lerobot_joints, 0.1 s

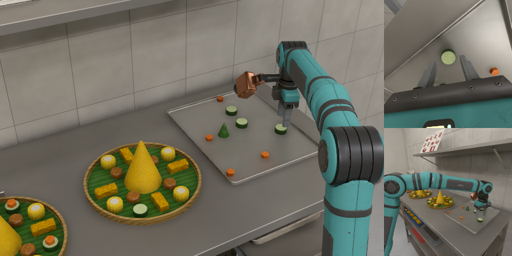R joints 19 15 86 0 79 -93, 767 -237 57, 0 0 -100, -97 26 0, 52. Base. Camera -423 566 1023, 75 -31 -58, -37 -93 2
{"j1.pos": 18.6, "j2.pos": 14.6, "j3.pos": 86.2, "j4.pos": 0.2, "j5.pos": 78.9, "j6.pos": -93.5, "grip.pos": 48, "forward.pos": 0.0, "left.pos": 0.0, "turn_left.pos": 0.0}

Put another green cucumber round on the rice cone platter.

{"j1.pos": 18.5, "j2.pos": 14.5, "j3.pos": 86.3, "j4.pos": 0.2, "j5.pos": 78.9, "j6.pos": -93.5, "grip.pos": 48, "forward.pos": -0.2, "left.pos": 0.1, "turn_left.pos": 0.0}
